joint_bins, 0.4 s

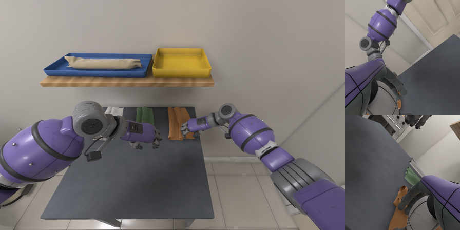R joints 66 24 -39 61 88 -66 -90, 569 -88 20, 20 21 -96, -4 98 20, 33, tips 14 24 124, 21 72 125, 4 72 125, -13 72 122. L joints 57 47 -40 123 66 -69 -30, 428 91 143, 21 1 -98, -17 98 -3, 34, tips 15 -22 124, 21 -71 125, 4 -71 125, -13 -72 122. Torso joints 435. Base. Head 0 45. Camera 166 0 561, 71 0 -70, 0 -100 0

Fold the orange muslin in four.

128 129 129 128 129 127 127 112 129 127 128 128 128 128 128 128 128 128 128 128 128 128 128 128 128 128 128 91 128 128 128 128 128 128 128 128 128 128 128 128 128 128 128 128 128 128
